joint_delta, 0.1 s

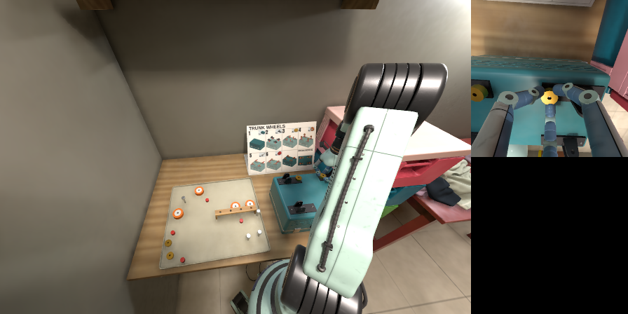R joints 69 28 103 10 47 72, 170 -459 182, 0 1 -100, -84 -54 0, 20, tips 0 -18 147, 17 5 146, -16 11 147. Torso joints 282. Base. Camera 38 160 757, 58 -44 -69, -60 -80 0

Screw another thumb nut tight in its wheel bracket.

R500499502500499489487t500499500i501500500m499501500 B500500500
